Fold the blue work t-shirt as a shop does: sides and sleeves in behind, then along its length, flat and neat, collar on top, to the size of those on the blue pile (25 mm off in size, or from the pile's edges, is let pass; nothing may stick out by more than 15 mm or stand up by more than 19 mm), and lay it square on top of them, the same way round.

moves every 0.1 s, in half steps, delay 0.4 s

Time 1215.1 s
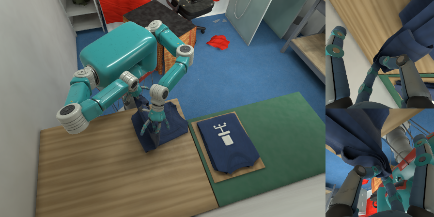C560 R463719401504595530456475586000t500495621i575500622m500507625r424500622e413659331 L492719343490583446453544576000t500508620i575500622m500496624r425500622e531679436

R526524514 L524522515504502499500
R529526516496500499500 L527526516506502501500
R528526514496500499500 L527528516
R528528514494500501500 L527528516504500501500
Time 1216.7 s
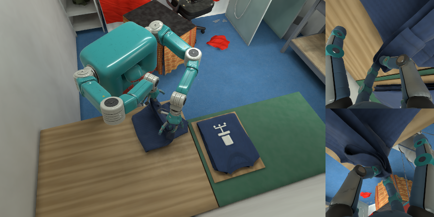C560 R487745412500599514456488589000t500495621i575500622m500507625r424500622e450669346 L515745355486591462454528584000t500508620i575500622m500496624r425500622e544693444

R524532515491500505500 L526530512509502503500
R526532512491500505500 L524530513509502503500
R526530512490500503500 L522532513509500503500
R524532515490500503500 L524532513509500503500
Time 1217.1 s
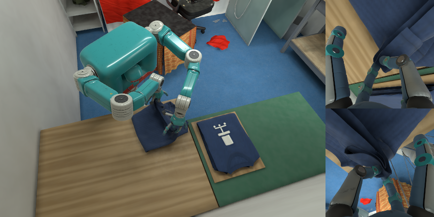C560 R492751414498600508456492589000t500495621i575500622m500507625r424500622e456672351 L520751357485593467454523586000t500508620i575500622m500496624r425500622e544696445

R522532515491500505500 L524530513509502503500
R522530513491500505500 L522530511508502501500
R522528511493498505500 L522528509508500501500
R518526509495500505500 L518524509508500501500
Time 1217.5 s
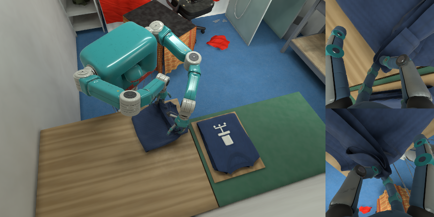C560 R498759417494600501456496590000t500495621i575500622m500507625r424500622e463676359 L526759360482595473454516587000t500508621i575500622m500496624r425500622e544700445

R516522510497500505500 L516522510508502499500
R513518508497500505500 L513518508506500499500
R511516506497500505500 L511514506506500499500
R509512505 L509510505
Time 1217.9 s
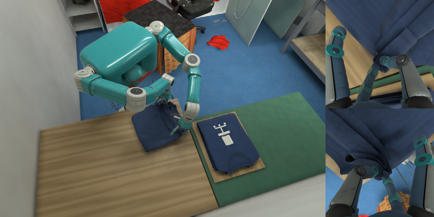C560 R503766419489599496456499590000t500495621i575500622m500507625r424500622e469682368 L531766362480596480455509589000t500508621i575500622m500496624r425500622e543704445

R507508505498500500500 L507508503502500500500
R503504504498500500500 L504504501502500500500
R500502502 L500500502
R500500502
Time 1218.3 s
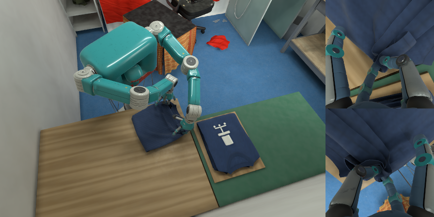C560 R506771421485599493456500590000t500495621i575500622m500507625r424500622e471687373 L534771364480597485455505589000t500508621i575500622m500496624r425500622e541706443

R500498502
hold
hold
hold
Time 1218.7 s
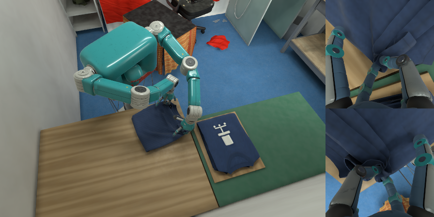C560 R506772421485599492456500590000t500495621i575500622m500507625r424500622e472688375 L535772364480597486456504589000t500508621i575500622m500496624r425500622e539706443

R498494500 L498494500
R496492499 L496492501500500502500
R491488497502500498500 L492486499
R489482496 L490482498
